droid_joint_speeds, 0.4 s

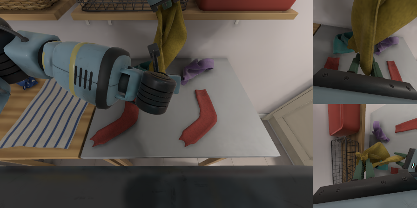R joints 149 9 -89 95 74 -105 -20, 534 -21 376, 70 -25 -67, -71 -26 -65, 7. L joints 124 13 -101 119 -144 89 -76, 517 -23 157, 81 -12 -57, -14 -99 0, 27. Torso joints 395. Base. Head 0 56. Camera 190 0 467, 56 0 -83, 0 -100 0

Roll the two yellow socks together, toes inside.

[0.00, 0.00, 0.00, 0.00, 0.00, 0.00, 0.00, 0.93, 0.00, 0.00, 0.00, 0.00, 0.00, 0.00, 0.00, 0.96, 0.000, 0.000, 0.000, 0.000, 0.00, 0.00]
